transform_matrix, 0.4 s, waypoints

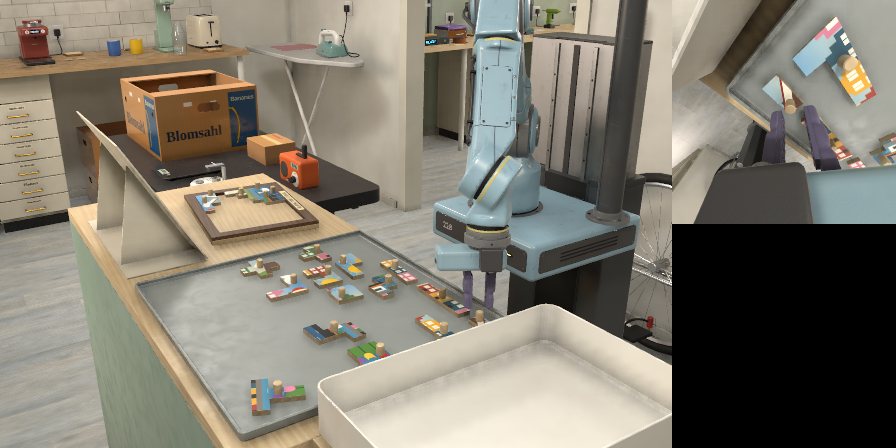R 453 376 911, 5 8 -99, 86 -52 0, 21. Base. Camera 1135 1109 1417, -46 -81 -36, -86 50 -2
matrix: 0.514 0.856 0.055 0.453 0.852 -0.517 0.084 0.376 0.100 0.003 -0.995 0.911; gripper: 0.021
base: 0.000 0.000 0.000

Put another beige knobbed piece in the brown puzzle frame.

matrix: 0.507 0.860 0.054 0.454 0.856 -0.510 0.085 0.374 0.101 0.003 -0.995 0.890
